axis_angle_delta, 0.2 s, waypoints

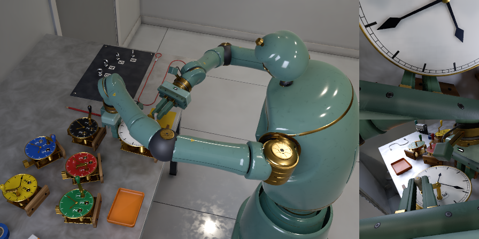R 551 115 128, 30 92 -27, 95 -31 -2, 11. L 690 156 25, -1 0 -100, -4 100 0, 12. Camera 223 973 1009, 20 -69 -70, -94 -33 5

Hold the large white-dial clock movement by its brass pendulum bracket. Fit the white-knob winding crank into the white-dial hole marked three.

right position: 0.0 0.2 -0.3; rotation: 0.00 0.03 -1.00 1.5; gripper: 0.0
left position: 0.0 0.0 0.0; rotation: 0.91 -0.10 -0.40 0.3; gripper: 0.0
